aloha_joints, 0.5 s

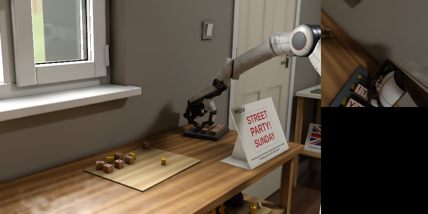R joints 37 42 72 20 48 -68, 708 -372 778, -3 3 -100, 100 -3 -3, 8, tips 24 46 155, 25 86 157, 9 64 89, -14 61 80, -31 59 72. Torso joints 349. Base. Camera 179 1162 1218, 42 -88 -21, -90 -43 1
[0.651, 0.732, 1.261, 0.344, 0.845, -1.184, 0.06, 0.024, 0.046, 0.155, 0.025, 0.086, 0.157, 0.009, 0.064, 0.089, -0.014, 0.061, 0.080, -0.031, 0.059, 0.072, 0.349, 0.000, 0.000, 0.000]

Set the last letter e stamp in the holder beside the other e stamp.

[0.650, 0.718, 1.265, 0.344, 0.848, -1.182, 0.07, 0.024, 0.045, 0.155, 0.025, 0.088, 0.157, 0.009, 0.063, 0.098, -0.014, 0.056, 0.087, -0.030, 0.057, 0.078, 0.349, 0.000, 0.000, 0.000]
